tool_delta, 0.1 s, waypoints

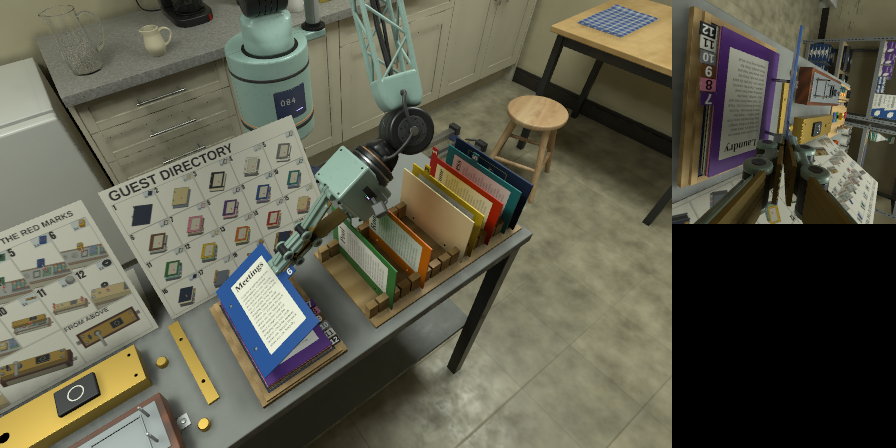R -126 616 456, -70 53 -48, -43 -85 -30, 2. Base. Camera 1618, -3 74 67, 100 4 0

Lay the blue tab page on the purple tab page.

R500499500501500500528
